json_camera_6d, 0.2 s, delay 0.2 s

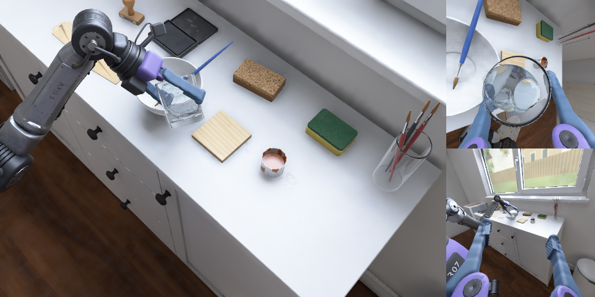R -55 400 369, 10 -82 56, 92 30 27, 100. L -82 -98 879, 67 46 58, 68 -7 -73, 85. Camera 1638, 2 -50 -87
{"right": {"position": [-0.055, 0.400, 0.369], "rotation": [0.388, -0.485, -0.784, 0.916, 0.296, 0.270], "gripper": 0.100}, "left": {"position": [-0.082, -0.098, 0.879], "rotation": [0.299, -0.886, 0.355, 0.676, -0.066, -0.734], "gripper": 0.085}}

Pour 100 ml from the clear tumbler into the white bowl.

{"right": {"position": [-0.055, 0.400, 0.369], "rotation": [0.388, -0.485, -0.784, 0.916, 0.296, 0.270], "gripper": 0.100}, "left": {"position": [-0.083, -0.101, 0.877], "rotation": [0.293, -0.844, 0.449, 0.641, -0.175, -0.747], "gripper": 0.075}}
